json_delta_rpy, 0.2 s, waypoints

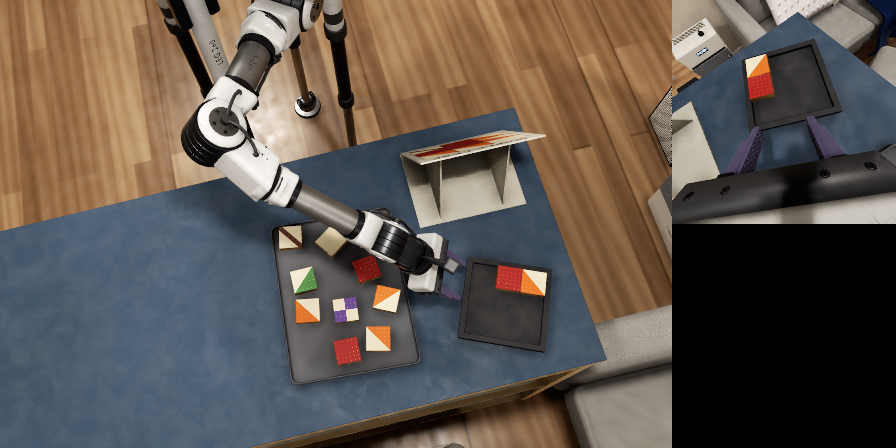R 819 -32 79, 45 43 -78, 68 -73 -1, 61. Base. Camera 1032 -360 1433, -32 14 -94, 58 81 -7

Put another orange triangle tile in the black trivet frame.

{"arm": {"position": {"x": -43.9, "y": -84.4, "z": -7.3}, "rotation": {"roll": -0.8, "pitch": 1.4, "yaw": -1.0}}, "base": {"forward": 0.3, "left": 0.3, "turn_left": 0.0}}
